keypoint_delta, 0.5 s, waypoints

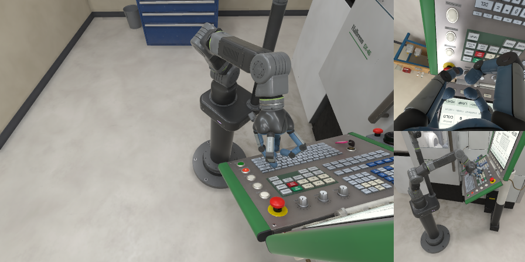R 191 536 285, 10 77 -63, 90 -34 -27, 7, tips 0 0 147, 23 0 108, 0 23 109, -23 0 108. Camera 1744, -3 80 60, 100 4 0

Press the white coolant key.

R533503481498498497506495496t500500500i500500500m500500501r500500500
